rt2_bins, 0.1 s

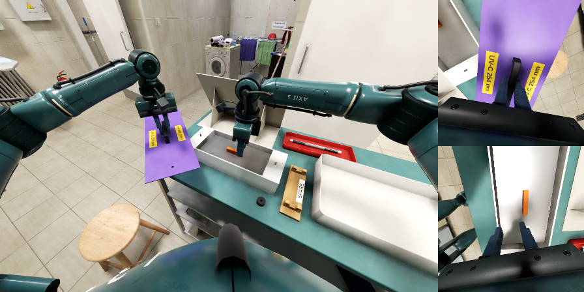R 482 -47 123, 0 0 -100, 96 -26 0, 35. L 522 224 162, 0 0 -100, -42 91 -1, 14. Base. Camera 113 6 466, 74 5 -67, 6 -100 0

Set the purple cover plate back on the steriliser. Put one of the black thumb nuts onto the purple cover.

0 111 121 128 128 128 145 173 134 114 127 128 127 144 255 128 128 128
